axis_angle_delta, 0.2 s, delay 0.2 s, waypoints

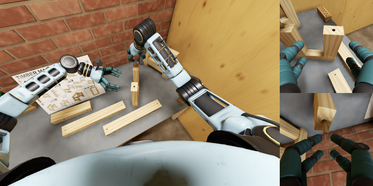R 604 -46 1057, 45 14 -88, -10 99 11, 15, tips 18 -15 131, 19 16 131, -19 15 131, -19 -14 131. L 468 72 1022, -11 -84 -53, -99 12 1, 83, tips 19 50 131, 19 -50 131, -19 -49 132, -19 50 131. Base. Camera 122 -8 1448, 51 -7 -86, -13 -99 0

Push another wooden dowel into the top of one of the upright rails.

right position: 0.0 0.0 0.3; rotation: -0.96 0.27 -0.13 0.2; gripper: 0.6; thumb: 0.0 0.5 0.0; index: 0.0 -0.5 0.0; middle: 0.0 -0.6 0.0; ring: 0.0 0.5 0.0
left position: 0.0 -0.1 0.0; rotation: -0.97 -0.16 -0.18 0.5; gripper: 8.4; thumb: 0.0 0.0 0.0; index: 0.0 -0.1 0.0; middle: 0.0 0.0 0.0; ring: 0.0 0.0 0.0
base: 0.0 0.0 0.0
